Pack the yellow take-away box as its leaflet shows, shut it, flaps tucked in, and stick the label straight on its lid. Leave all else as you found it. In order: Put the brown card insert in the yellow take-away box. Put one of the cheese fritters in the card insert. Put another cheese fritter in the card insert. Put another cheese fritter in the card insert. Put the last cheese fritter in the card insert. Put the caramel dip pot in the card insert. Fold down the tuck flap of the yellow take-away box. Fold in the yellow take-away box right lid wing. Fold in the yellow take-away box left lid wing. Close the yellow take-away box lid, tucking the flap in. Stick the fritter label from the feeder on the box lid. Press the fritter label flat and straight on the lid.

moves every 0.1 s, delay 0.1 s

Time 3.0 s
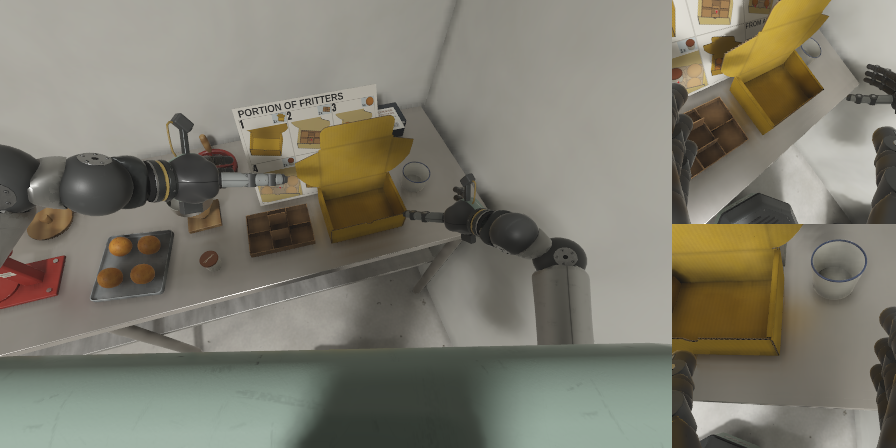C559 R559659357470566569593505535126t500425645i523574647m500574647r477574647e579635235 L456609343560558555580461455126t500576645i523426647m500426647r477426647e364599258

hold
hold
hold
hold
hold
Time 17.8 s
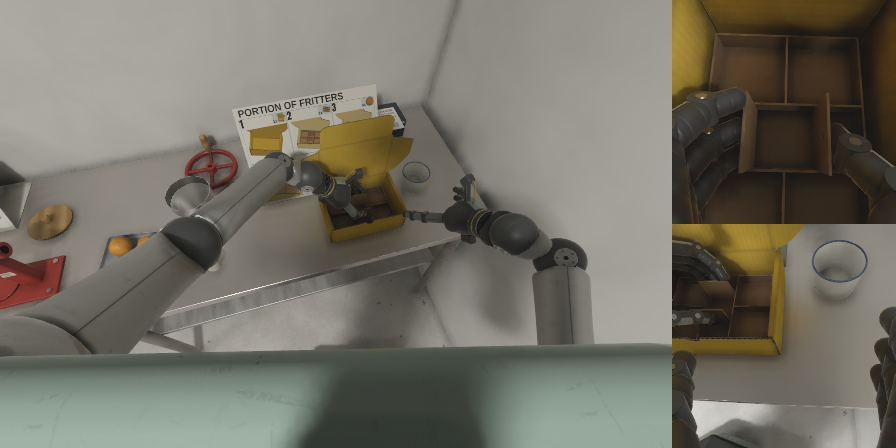C559 R559658357470565570593505535126t500425645i523574647m500574647r477574647e580635235 L515688381562577517522504403053t500537645i523465646m500466646r477467646e435610306

L499497499i500499500m500499500r500499500
L499496499
L500496499t500501500i500499500m500499500r500499500
L499496499i500498500m500499500r500498500
L500496499t500505500i500495500m500495500r500495500
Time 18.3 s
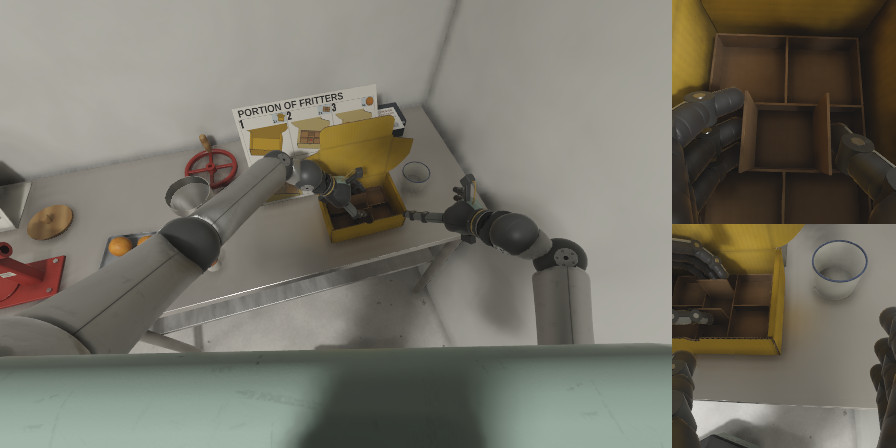C559 R559658357470565570593505535126t500425645i523574647m500574647r477574647e580635235 L515687381562577517522504403057t500539645i523464646m500465647r477466647e435610306

L499495499t500508500i500492500m500492500r500491500e498496503
L499490498t500506500i500494500r500492500
L498483499t500503500m500495500
L498471498
L496462497500499500500
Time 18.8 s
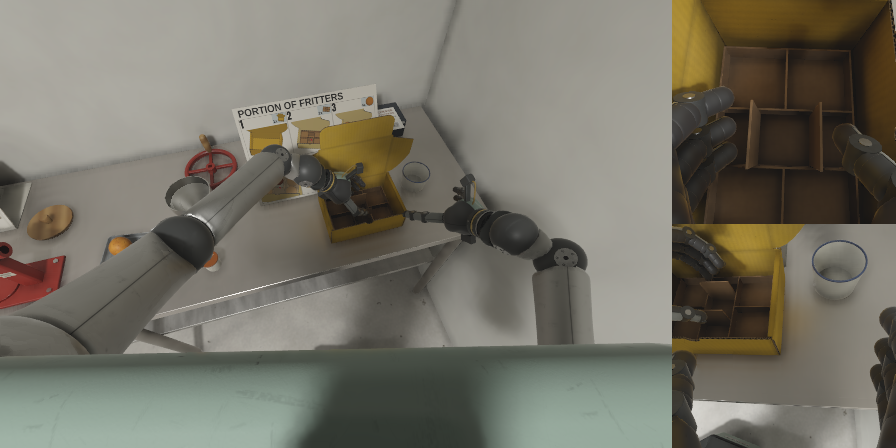C559 R559658357470565570593505535126t500425645i523574647m500574647r477574647e580635235 L515679381562577517523504403071t500545645i523457646m500457647r477457647e431610306

L483469491500496501500
L468481484501493501500
L456492479501490501500
L451499477501488501500e456514467
L449501476501488502500
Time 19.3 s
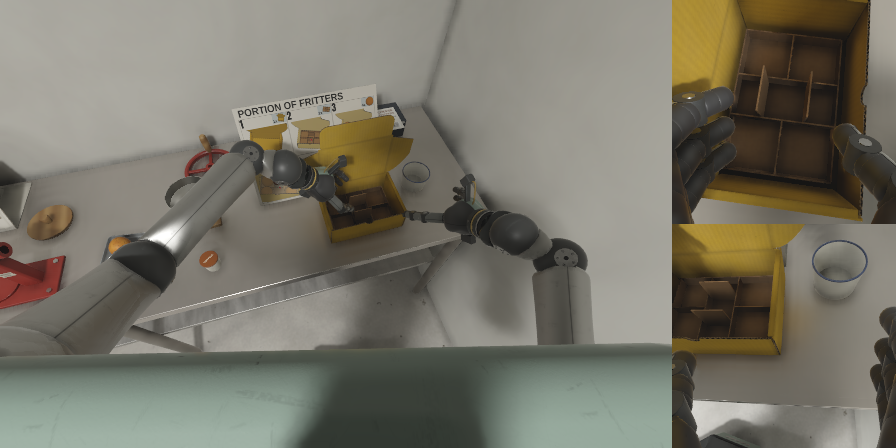C559 R559658357470565570593505535126t500425645i523574647m500574647r477574647e580635235 L497670373556578528537506407071t500545645i523457646m500456647r477457647e410617294

L451501477501488502500
L450502477501488502500
L450502477501488501500
L451501477501488501500
L449502476501487502500
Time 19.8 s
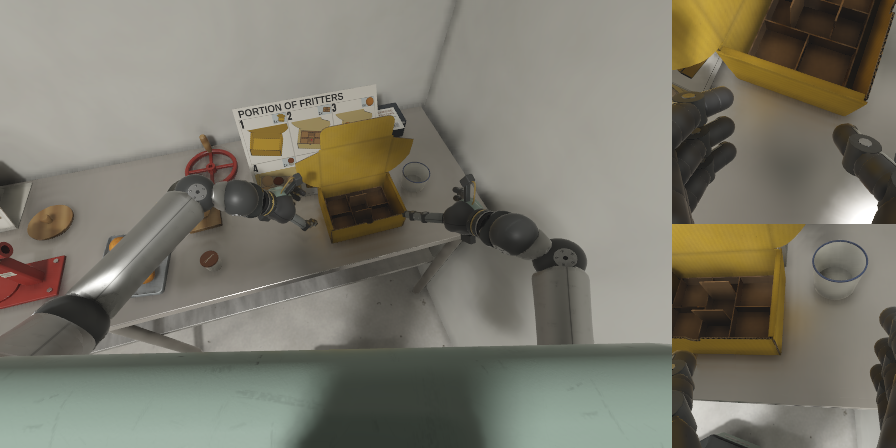C559 R559659357470565570593505535126t500425645i523574647m500574647r477574647e580635235 L472671363547579540556509417071t500545645i523457646m500456647r477457647e393619277

L451501477502488502500
L451501477502488502500e467485463
L451501477501488502500
L451502477501488502500
L451502477501487502500
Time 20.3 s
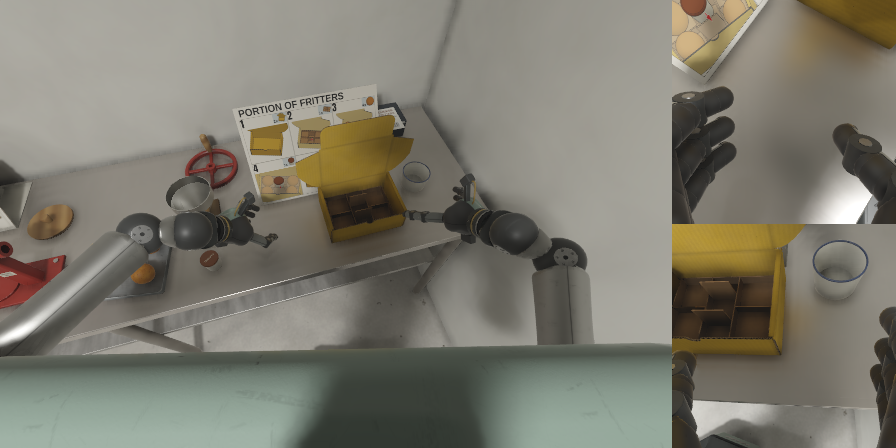C559 R559658358470565570593505535126t500425645i523574647m500574647r477574647e580635236 L441672350532579552575513435071t500545645i523457646m500456647r477457647e371610251

L452501478501487502500
L451501477501488502500
L452501478502488502500e478465475
L452501478502488502500
L451501477501487502500
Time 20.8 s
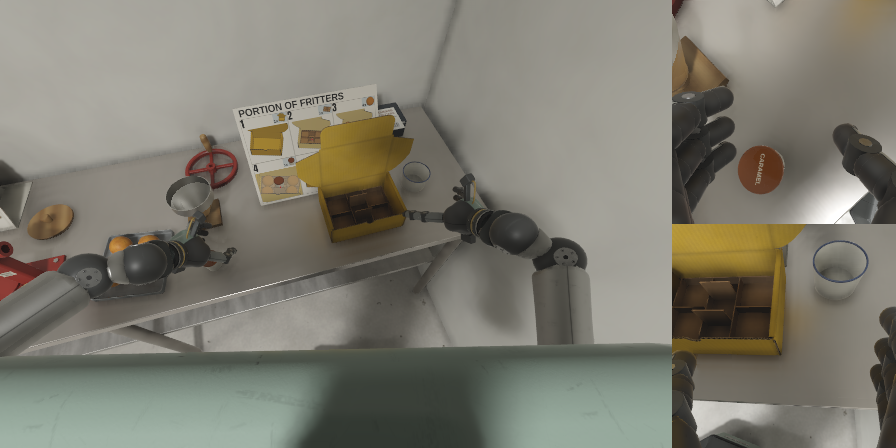C559 R559658358470565570593505535126t500425645i523574647m500574647r477574647e580635236 L416673340517579559586517453071t500545645i523457646m500456647r477457647e361596238

L452501478501487502500
L452502478502488503500
L453502478502488503500
L453501478501488502500e487451517
L461501482501490502500e488444544
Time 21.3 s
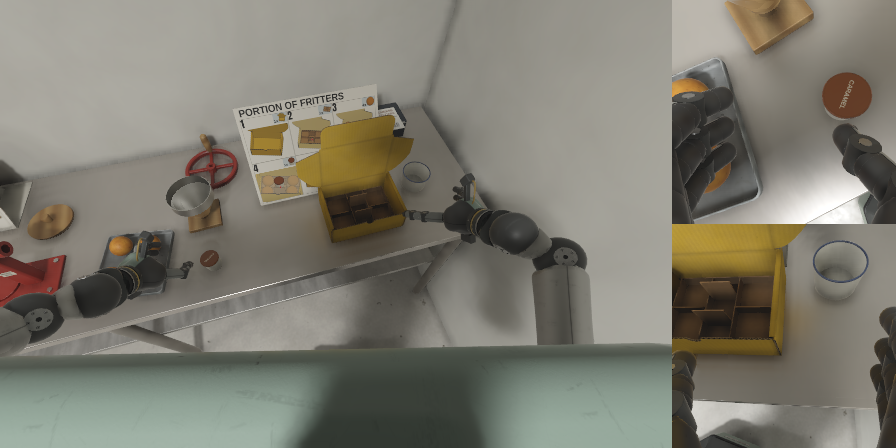C559 R559658358470565570593505535126t500425645i523574647m500574647r477574647e580635236 L388674328500578563594521475071t500545645i523457646m500456647r477457647e352574233

L470502486501492502500e495451558
L470500487501492502500e500466541
L471499486501492502500e501482515
Re499499499 L470499484501492502500e500492500
L478500486501494501500e500496496
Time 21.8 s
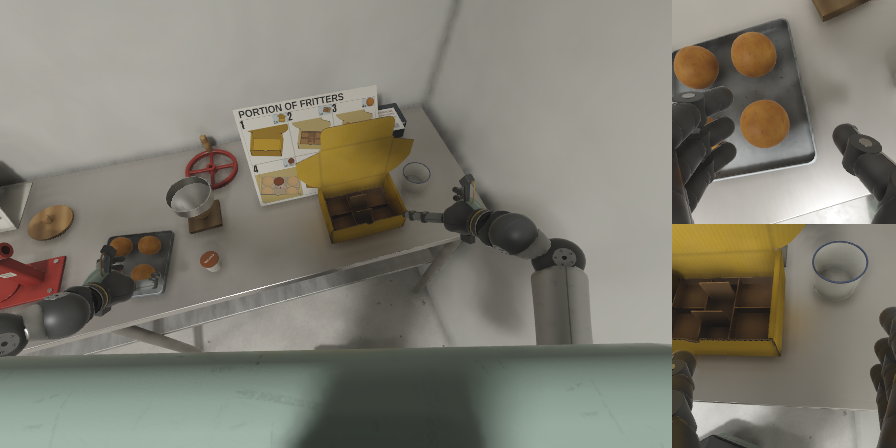C559 R559659357470565570593505535126t500425645i523574647m500574647r477574647e580635235 L370676320488577563597524489071t500545645i523457646m500456647r477457647e350552253

L491499494e500500496
L499499499500499501500
hold
Lt500499500i500501500
L500503500t500496500i500503500m500504500r500503500
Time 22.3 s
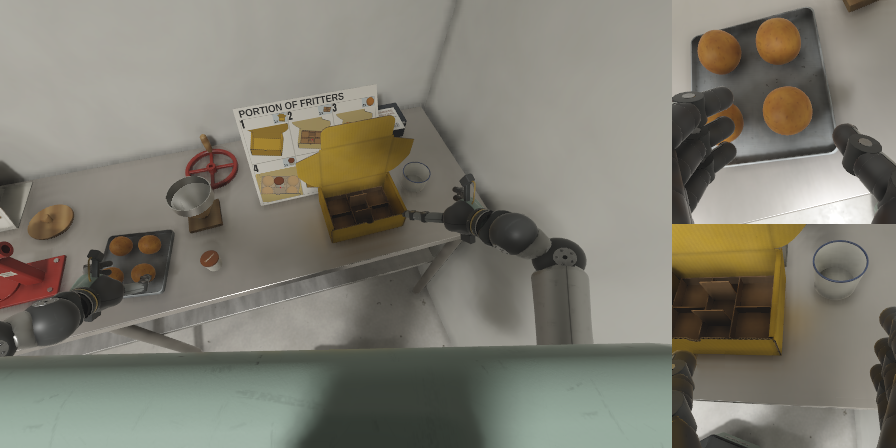C559 R559659358470565570593505535126t500425645i523574647m500574647r477574647e580635236 L366675319485576563597525494071t500545645i523457646m500456647r477457647e350551252

L498510501i500502500m500502500r500502500
L497517503t500492500i500504500m500504500r500504500
L496522506t500499500i500502500m500502500r500502500
L496523508t500495500i500503500m500503500r500503500
L497521508t500502500i500500501m500501500r500501500
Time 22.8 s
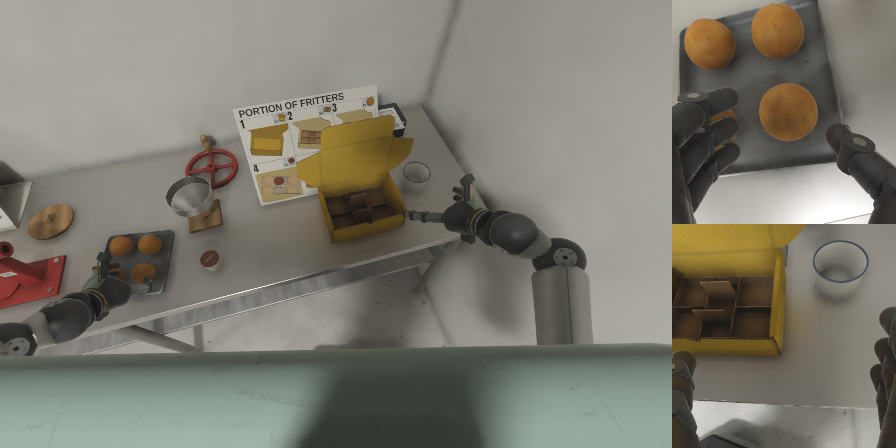C559 R559658358470565570593505535126t500425645i523574647m500574647r477574647e580635236 L364684322485576563597525494063t500540645i523460646m500460647r477460647e350564240

L498517508
L499513507i500499500
L500507505
hold
hold
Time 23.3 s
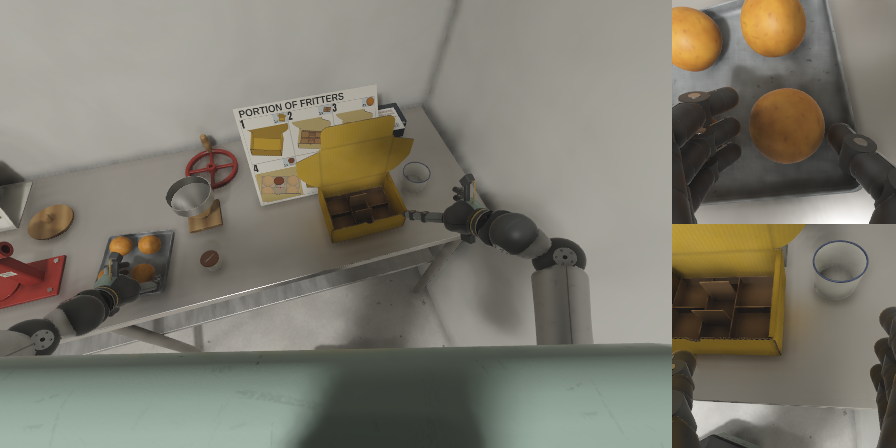C559 R559659358470565570593505535126t500425645i523574647m500574647r477574647e580635236 L363692325485576563597525493063t500542645i523460647m500461647r477461647e354580231

hold
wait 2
L502498499
hold
hold
Lt500499500
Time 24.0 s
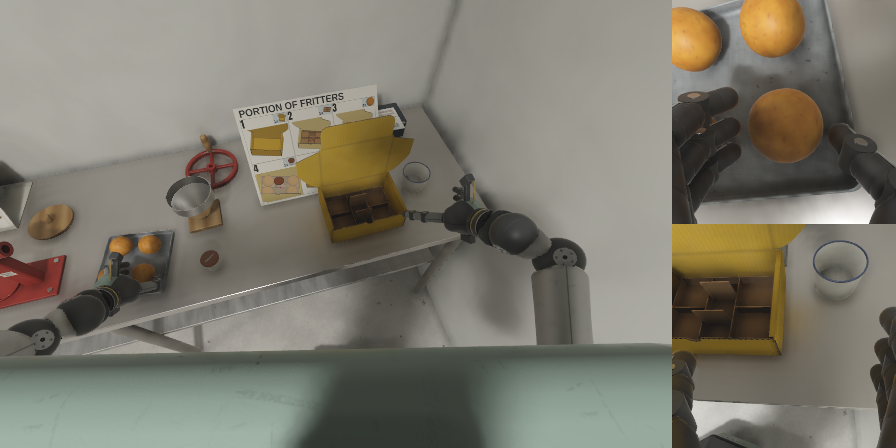C559 R559659358470565570593505535126t500425645i523574647m500574647r477574647e580635236 L364692325485576563597525493063t500541645i523460647m500461647r477461647e354580232

Lt500496500i500504500m500504500r500504500
Lt500493500i500507500m500507500r500507500
Lt500490500i500510500m500510500r500510500
Lt500497500i500501500m500501500r500501500
Lt500493499i500502500m500503500r500502500
Lt500490498i500503499m500506499r500503499
Lt500488497i500506499m500508498r500506499
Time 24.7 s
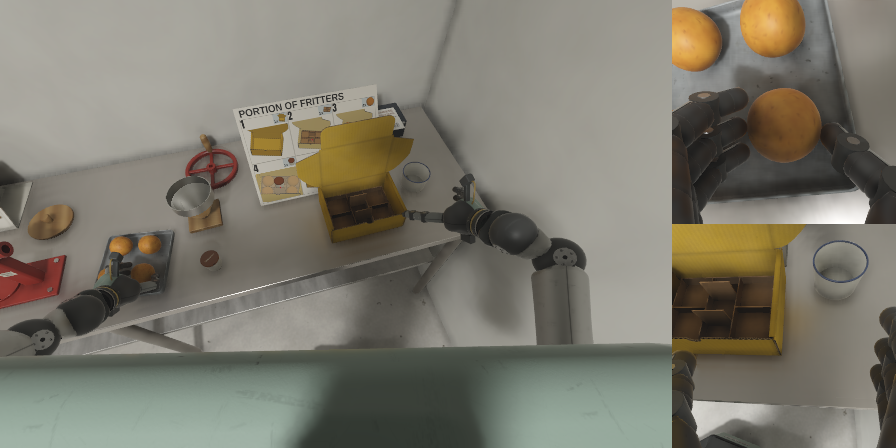C559 R559659358470565570593505535126t500425645i523574647m500574647r477574647e580635236 L364692325485576563597525493053t500535645i523466647m500465647r477467647e354580232

Lt500487497i500507499m500511498r500507499
L501492499i500506499m500513498r500506499
L501481498m500514498
L503471497t500489498i500504500m500516497r500505499
L505466497499501500500
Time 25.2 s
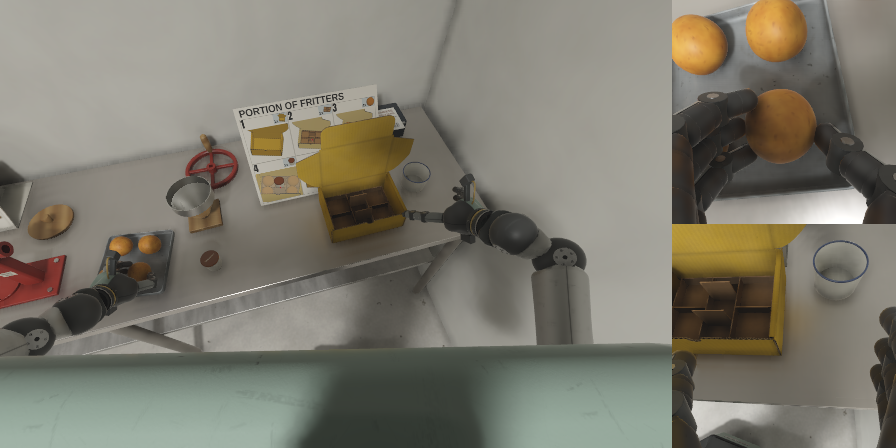C559 R559658358470565570593505535126t500425645i523574647m500574647r477574647e580635236 L364688325485576563597525494047t500530644i523473645m500466647r477474646e353575233

L510466500499503500500t500489498
L519476506499508500500e497464534
L528486511499511501500t500491498m500510498r500501500
L540491514499512501500t500494499i500499500m500509499r500500501
L547494516499511500500t500497500i500498500m500507499r500498501
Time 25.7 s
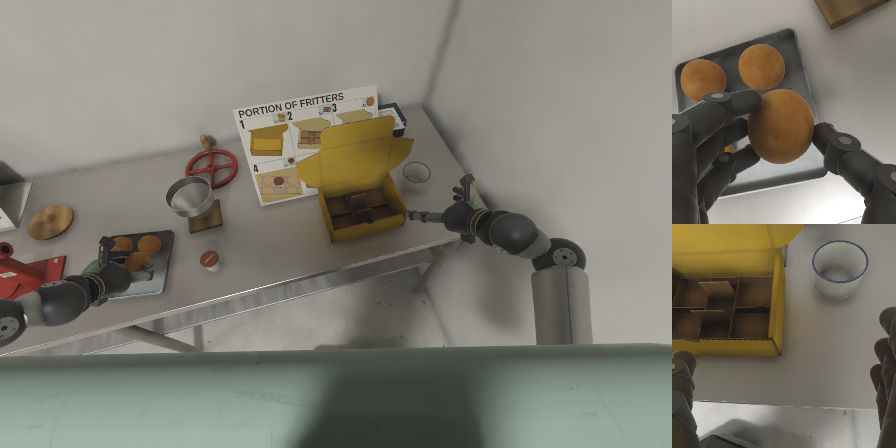C559 R559659357470565570593505535126t500425645i523574647m500574647r477574647e580635235 L371674327491577563595525483044t500529644i523476646m500467647r477476645e349554248

L547494517499510500500t500499500i500497500
L548494518499509501500t500499500m500506499r500498500
L549495519499508500500t500499500i500498501r500498500
L552496520499508500500t500499500i500498501m500505499r500498500
L550495518499507500500m500506499
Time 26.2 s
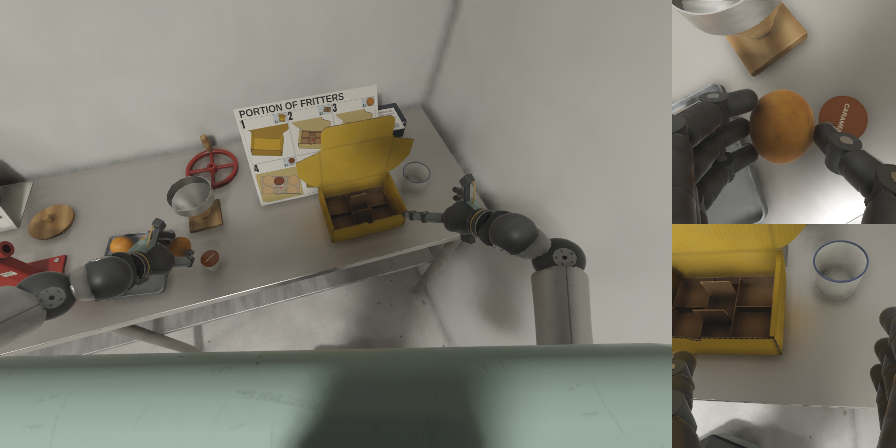C558 R559659358470565570593505535126t500425645i523574647m500574647r477574647e580635236 L398672338502578562591525466045t500530645i523473646m500468647r477474646e355582236

L549495517499507500500t500497499i500501500e520541518
L548496517499507500500t500496499m500507499r500501500e521538522
L550496518499506500500t500495499e526538525
L550496518499506500500e529535527
L550496518499506500500r500501500e530532529
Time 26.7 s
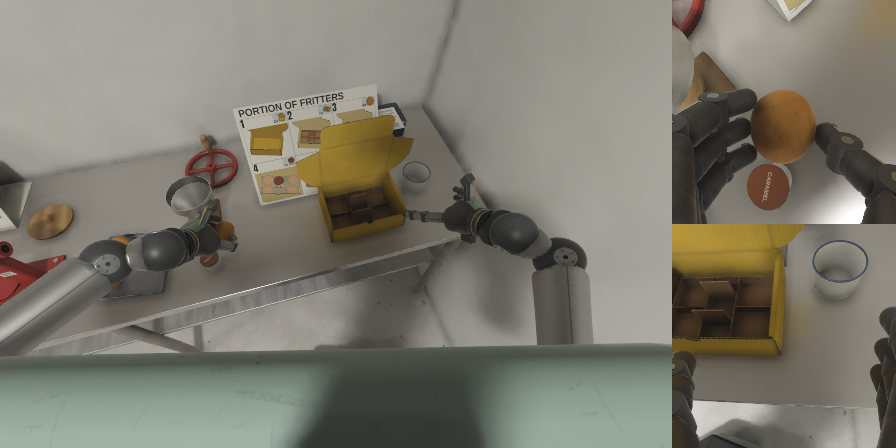C559 R559658358470565570593505535126t500425645i523574647m500574647r477574647e580635236 L425670348509580560585525454044t500531645i523473646m500469647r477473646e366604245

L549497517499506500500m500506499e531529530
L548497517499506500500m500505499e532525530
L548497518500506500500t500496499e534521531
L549497518500506500500t500497499r500499500e535518531
L549497518499506500500e537514532
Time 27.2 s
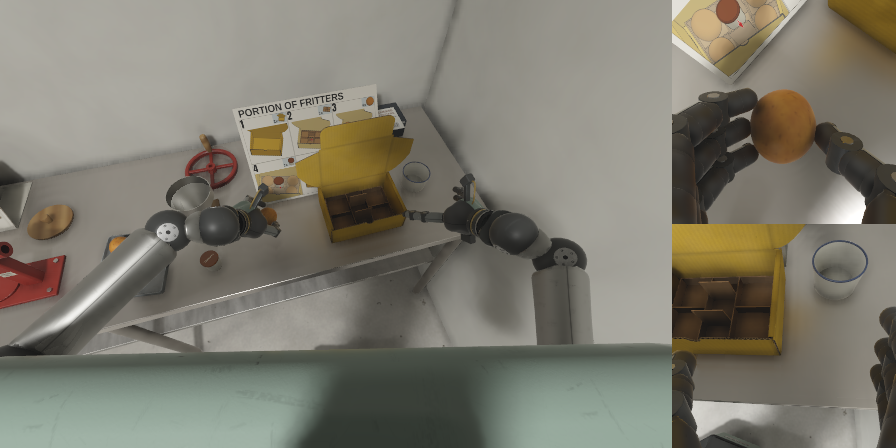C559 R559658357470565570593505535126t500425645i523574647m500574647r477574647e580635236 L455668359517581557578524443044t500531645i523473646m500469647r477474646e388621264

L548497518499506500500e537510532
L547497518499506500500t500496499m500506499
L548498518499507500500t500494499i500501500m500507499r500501500
L548498518500507500500t500493499r500502500
L548499518500506500500e535496530
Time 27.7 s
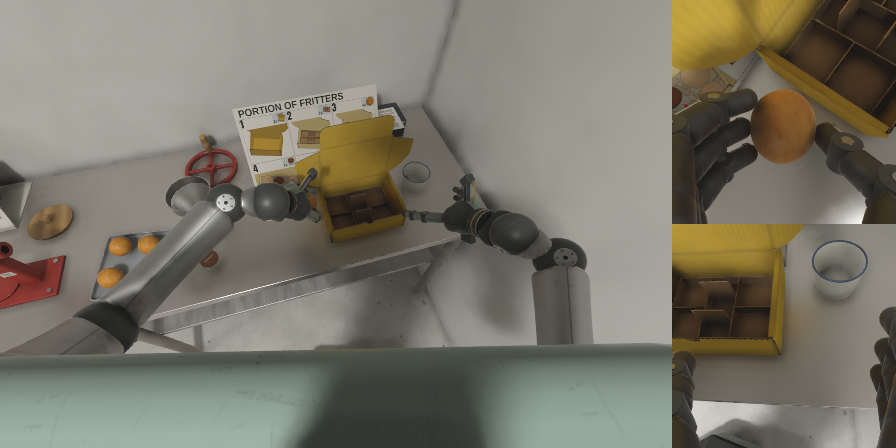C559 R559658357470565570593505535126t500425645i523574647m500574647r477574647e580635235 L482668369523582553570524433044t500531645i523473646m500469647r477474646e408625280

L549499519499507500500t500495499m500506499r500501500e536493532
L546499519499508500500t500497500m500506499r500499500e536491530
L548500519499508500500t500498500i500499500m500505499e538488529
L548501520499509500500t500499500r500498500
L545502520500510500500
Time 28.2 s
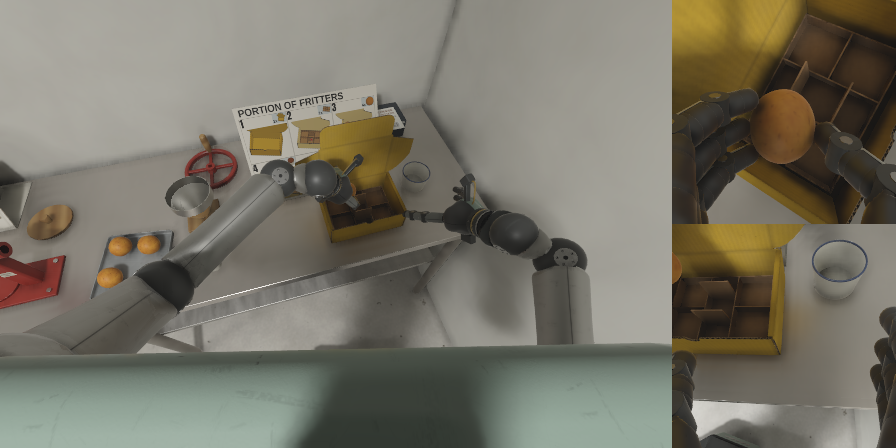C559 R559658357470565570593505535126t500425645i523574647m500574647r477574647e580635235 L507668379529583548561523424044t500530645i523473646m500469647r477474646e425621294

L540504518500510500500i500499500m500504499
L533504515499509500500
L523503511499507500500m500505499
L510501505500504500500t500496499m500506499
Li500501500r500501500
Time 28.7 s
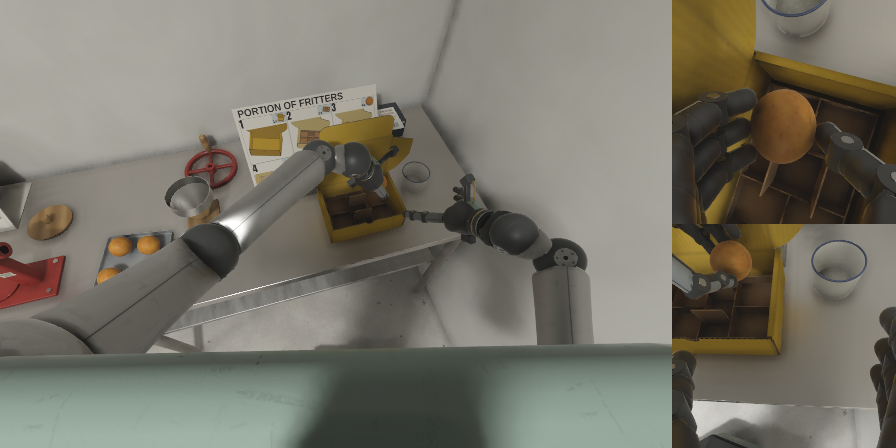C559 R559658357470565570593505535126t500425645i523574647m500574647r477574647e579635235 L528671388536584541546522414045t500531645i523472646m500469647r477473646e444611305

Lt500495499
hold
Lt500496499m500505499
hold
L499500499t500497499i500499500r500499500
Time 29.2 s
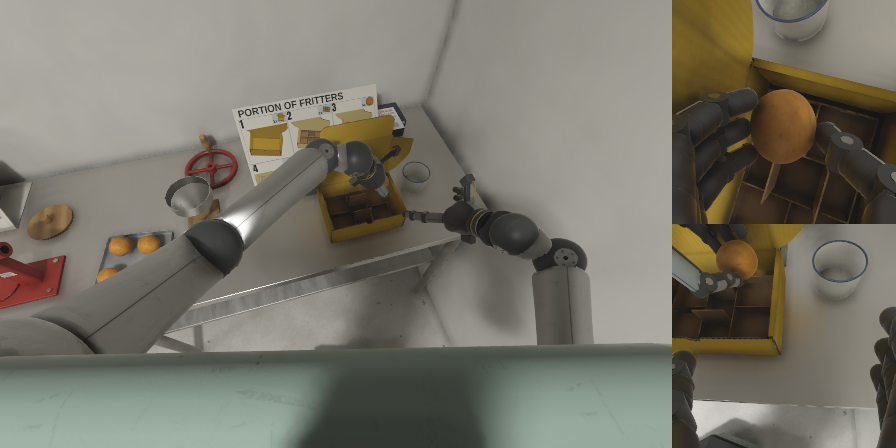C559 R559658357470565570593505535126t500425645i523574647m500574647r477574647e579635235 L528671388536584541546522414044t500531645i523473646m500469647r477474646e444611305

L498500499
Lm500504500
Lt500496499m500506499
Lt500494499i500502500m500507499r500502500
Lt500493499m500508499
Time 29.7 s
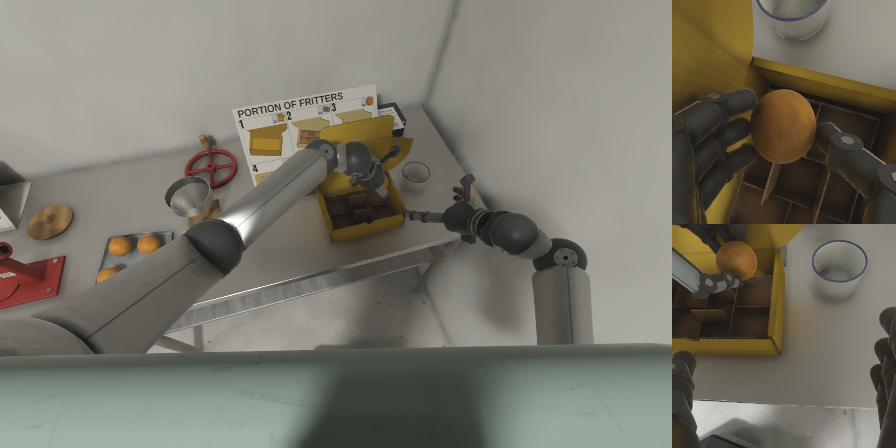C559 R559658357470565570593505535126t500425645i523574647m500574647r477574647e579635235 L528671388536584541546522414045t500531645i523472646m500469647r477473646e444611305

L500502501500500499500
L500506503501500499500t500495499m500506499
L500511504502501499500t500497500i500499500m500506499r500499500
L499516504502501499500t500498500m500505499
L499520502t500499500i500498500r500498500
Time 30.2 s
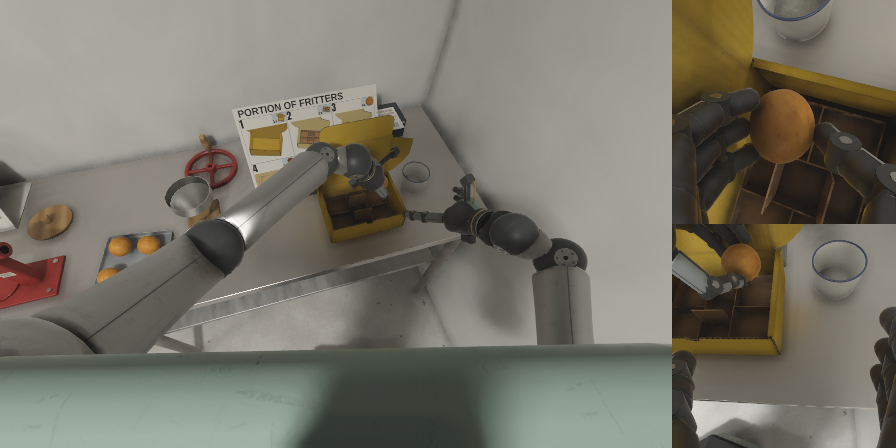C559 R559658357470565570593505535126t500425645i523574647m500574647r477574647e579635235 L528674390537583541545523414044t500530645i523474646m500468647r477475646e445611305

L499522500e508497501
L499523498m500504499e509497501
L499519499i500499500
L499515498
L499509498m500505499
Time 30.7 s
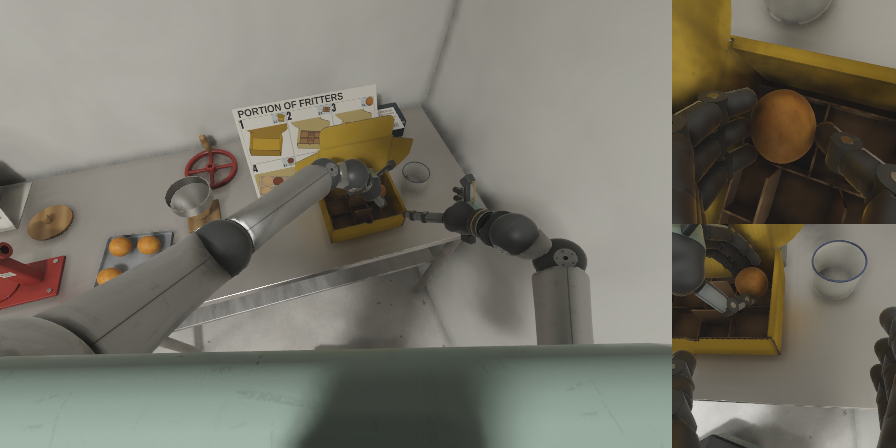C559 R559659357470565570593505535126t500425645i523574647m500574647r477574647e579635235 L528687391538583542545523414045t500531645i523472646m500469647r477473646e449610305

L499504498t500497499i500501500m500506499
Lt500496499r500501500
L499499499
Lt500495499m500506499
Lt500496499
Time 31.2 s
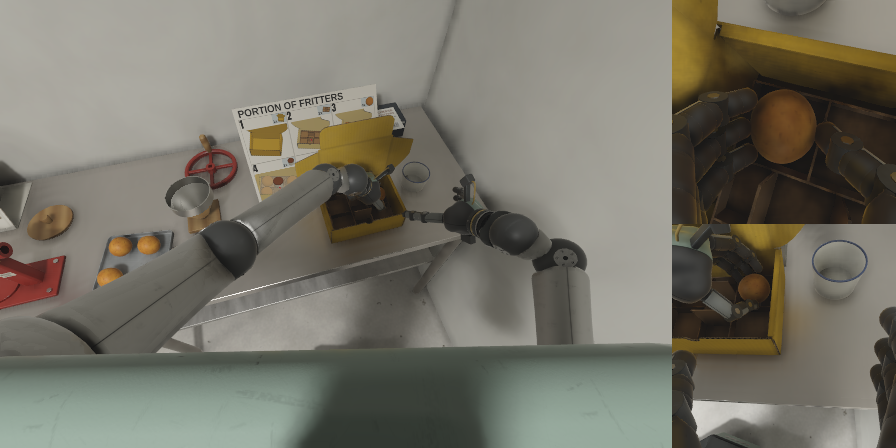C559 R559659357470565570593505535126t500425645i523574647m500574647r477574647e579635235 L529690391538582542545523414045t500531645i523473646m500469647r477474646e450610304

Lt500498500m500502500
L499499499t500501500m500499500
L499500499i500499500r500499500
L499501499t500501500i500498500m500499500r500498500
L499500498t500502500i500496500m500498500r500496500
L499498498t500503500i500496500m500497500r500495500
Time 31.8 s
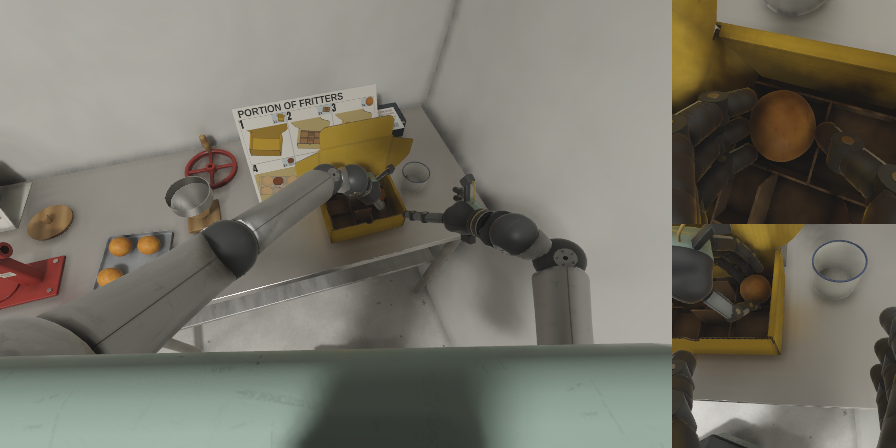C559 R559659357470565570593505535126t500425645i523574647m500574647r477574647e579635235 L529690391538582542545523414047t500532645i523472646m500467647r477473646e451610305

L498497498t500507500i500493500m500494500r500492500
L498496498t500507500i500492500m500492499r500492500
L499482497m500494499
L500463496m500495499
L494457493500499499500m500497500
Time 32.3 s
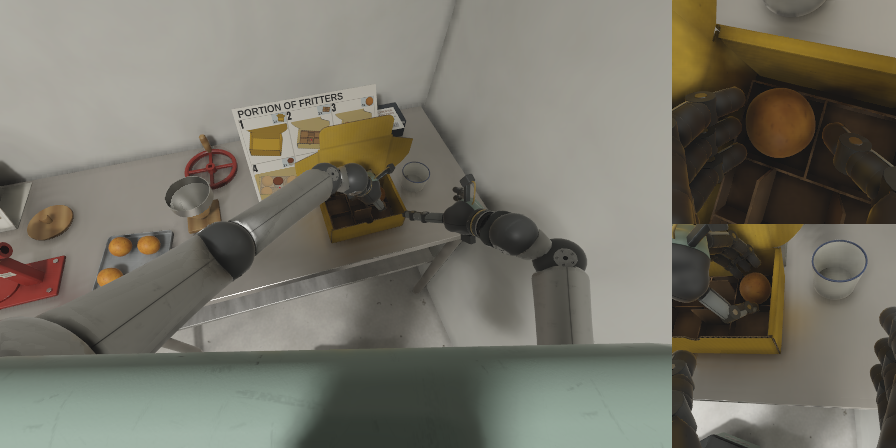C559 R559659357470565570593505535126t500425645i523574647m500574647r477574647e579635235 L528687390538582542545523414060t500538645i523464646m500461646r477464646e448611304

L485462489500497500500m500501500e475506497
L473475485500494500500m500503500e470510492
L463486483501493499500
L455494480501492499500
L451498478501491500500
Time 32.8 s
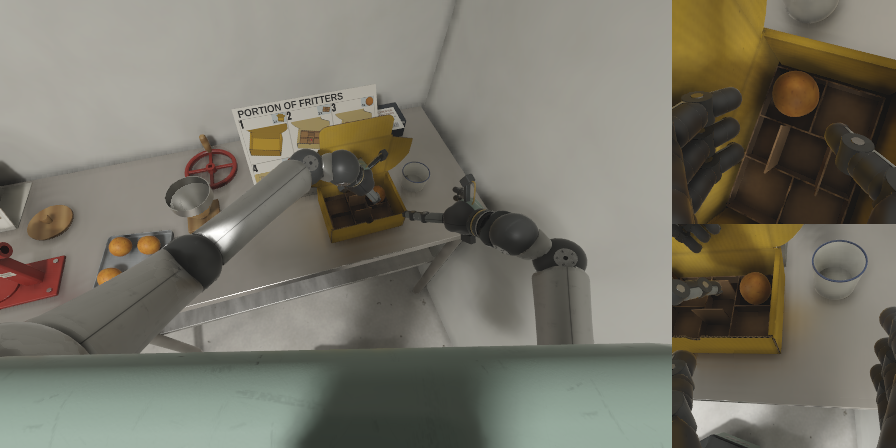C559 R559659357470565570593505535126t500425645i523574647m500574647r477574647e579635235 L518670385535582546552524418061t500540645i523462646m500461646r477463646e432617300

L450499478501491500500e461512474
L449499478500492500500e460509474
L450499478500492500500e462506473
L451500478501493500500e463504471
L452500479501493500500e464501472
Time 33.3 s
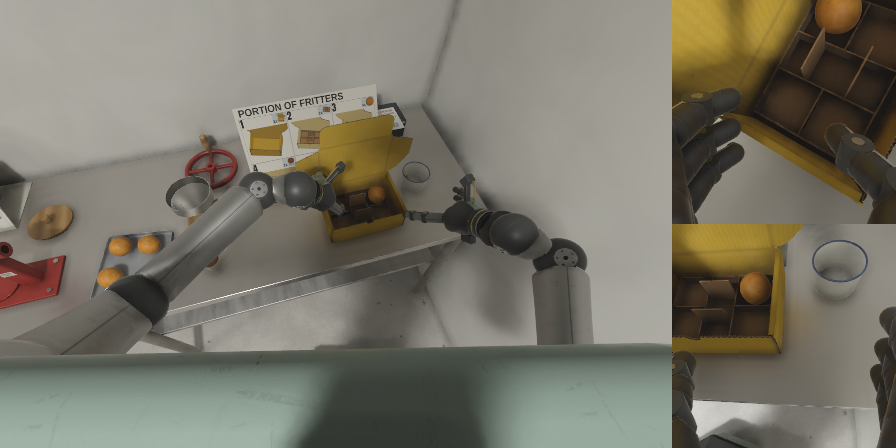C559 R559659357470565570593505535126t500425645i523574647m500574647r477574647e580635235 L491670373527581552565524428061t500540645i523462646m500461646r477463646e410623285

L450501478500493500500e463498471
L451501478501493500500e464494470
L451501479501493500500e464491469
L451501479501494499500e465487470
L452501478500494499500e465484470
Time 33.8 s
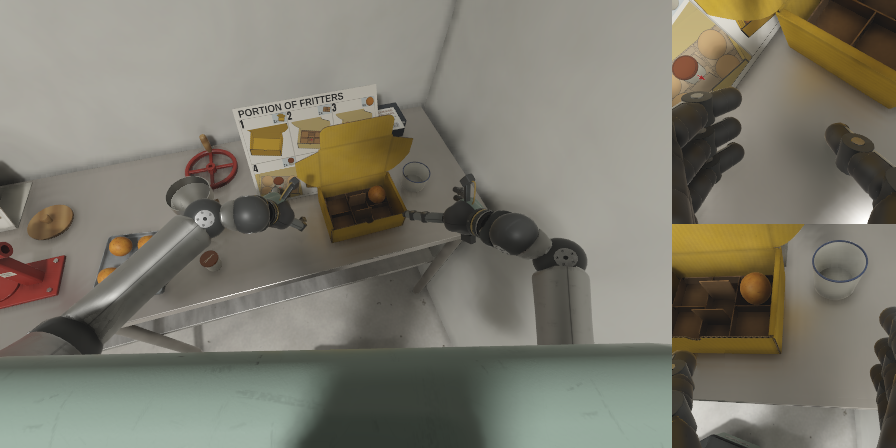C559 R559658357470565570593505535126t500425645i523574647m500574647r477574647e580635236 L464670363521580557574525438061t500540645i523462646m500461646r477463646e390621268

L453501478500494500500e467481471
L453501479501494500500e468477471
L452501479501493500500e469474471
L452501478501493500500e470470472
L453501479501494500500
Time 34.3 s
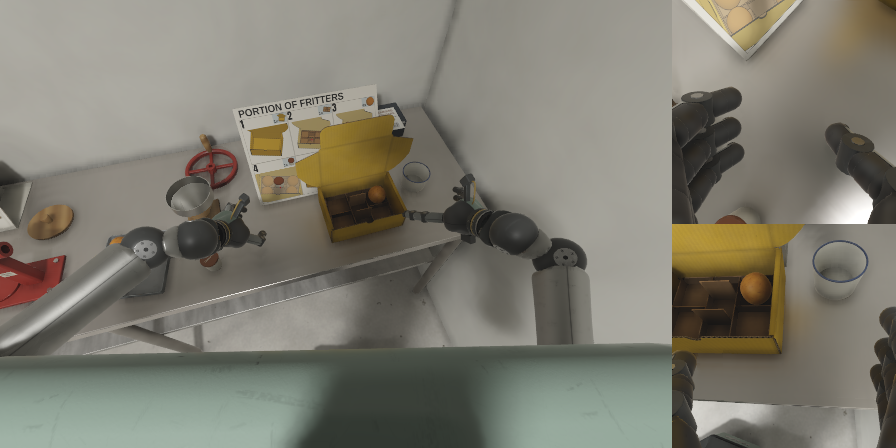C559 R559658358470565570593505535126t500425645i523574647m500574647r477574647e580635236 L434671350513579560582525448061t500540645i523462646m500461646r477463646e367606248

L452502479501494500500
L452502479501493500500
L453501480501493500500
L452502479501493500500
L452502478501493500500e482450498
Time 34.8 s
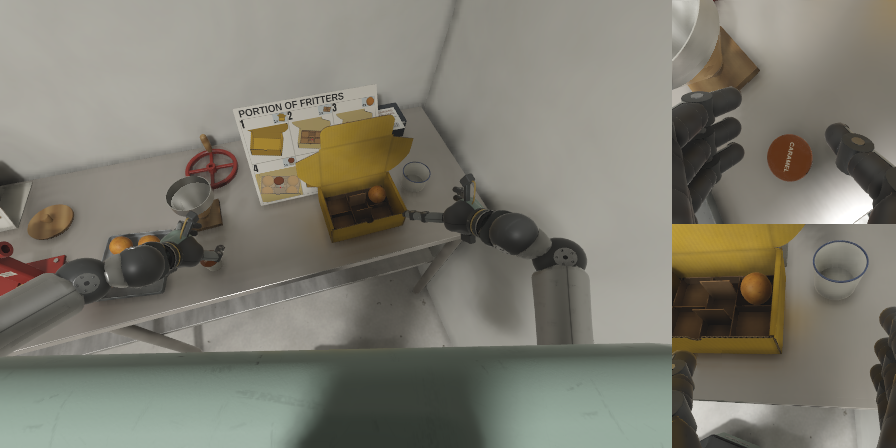C559 R559658358470565570593505535126t500425645i523574647m500574647r477574647e580635236 L407672339506578562588525459061t500540645i523462646m500461646r477463646e355583238

L451502478501493500500
L453501480501493500500
L454502480501492500500
L451502479501491500500
L451502480501491500500
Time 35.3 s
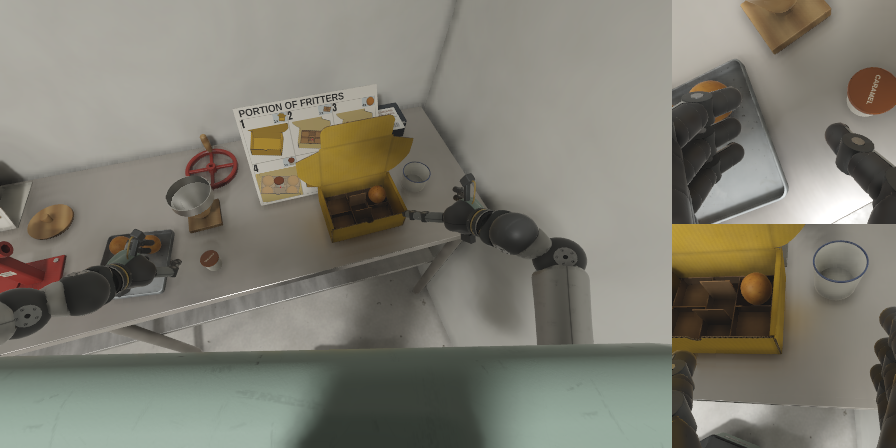C559 R559658358470565570593505535126t500425645i523574647m500574647r477574647e580635236 L383674329499577563592525471061t500540645i523462646m500461646r477463646e350560244

L454502481501490500500
L454502481502488500500
L452501481502487500500
L463500485501488500500
L479500492501491501500
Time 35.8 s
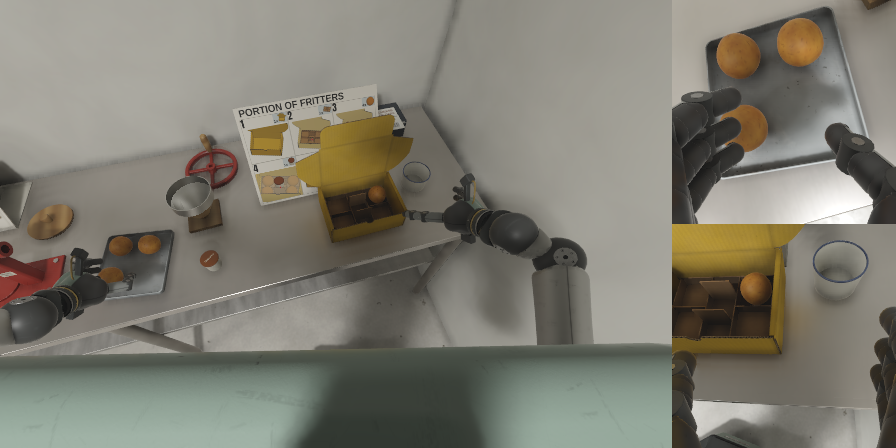C559 R559658358470565570593505535126t500425645i523574647m500574647r477574647e580635236 L355675319487576564597524491061t500540645i523462646m500461646r477463646e350548252

L488499496501494501500e499501494
L489498496501494501500e499503487
Re499500500 L491498496501494500500e498505483
L496500497e499504489
L500500499500499500500e500503497
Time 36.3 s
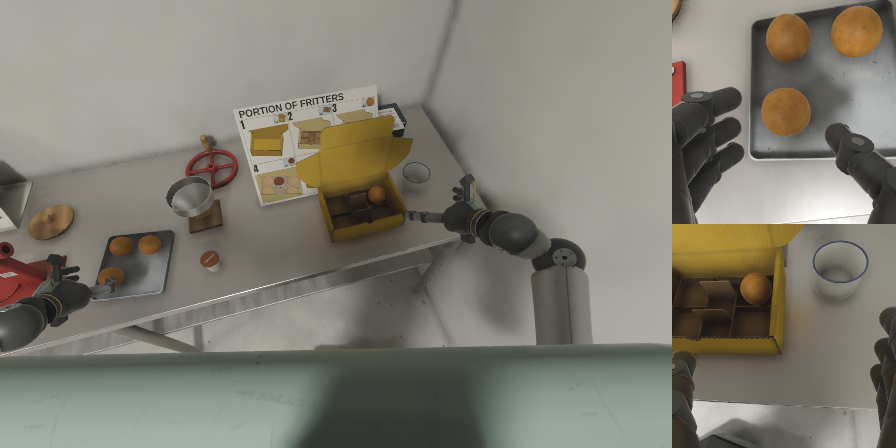C559 R559659358470565570593505535126t500425645i523574647m500574647r477574647e580635236 L346676317478575562597524505061t500540645i523462646m500461646r477463646e349549247

Le500501500
hold
hold
hold
hold
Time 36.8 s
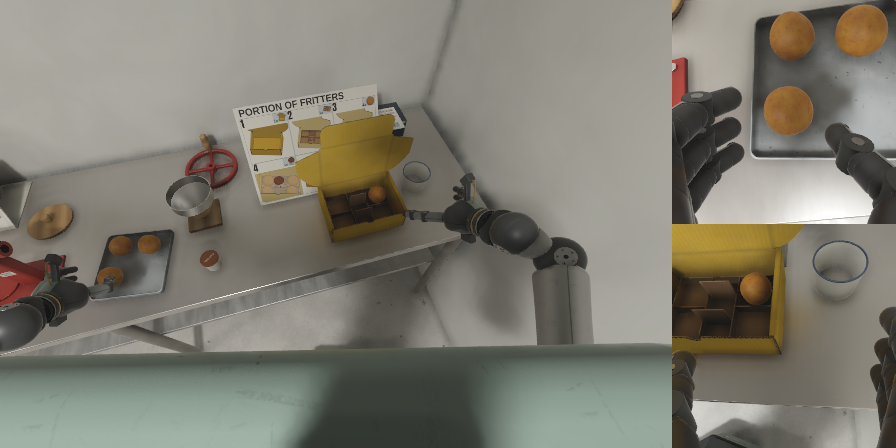C559 R559658358470565570593505535126t500425645i523574647m500574647r477574647e580635236 L346675317477575562597524506061t500540645i523462646m500461646r477463646e349549247

L502498499
hold
L502498499
hold
hold
L500506501t500502500i500498500m500499500r500497500
